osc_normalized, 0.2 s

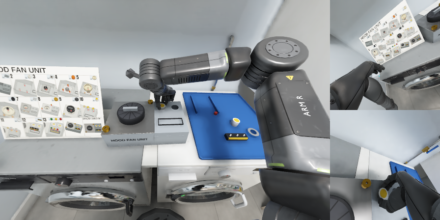R 529 -169 106, 0 0 -100, 67 -74 0, 28, tips 15 25 124, 24 68 125, 6 68 125, -9 40 58, -21 40 53. L 332 422 204, 0 0 -100, -100 9 0, 96, tips 15 12 123, 21 -106 124, 4 -106 125, -13 -107 122, -28 -104 102. Base. Head -20 35. Camera 142 -28 446, 69 -28 -67, -34 -94 5

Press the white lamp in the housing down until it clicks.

[0.003, 0.003, -0.004, 0.000, 0.000, 0.000, 0.70, -0.006, -0.084, 0.025, 0.007, 0.045, 0.010, 0.008, 0.044, 0.014, 0.001, -0.001, 0.010, -0.003, 0.000, 0.007, 0.000, 0.000, 0.000, 0.000, 0.000, 0.000, -1.00, 0.000, 0.000, 0.000, 0.000, 0.000, 0.000, 0.000, 0.000, 0.000, 0.000, 0.000, 0.000, 0.000, 0.000, 0.000, 0.000, 0.000, 0.000, 0.000, 0.000]
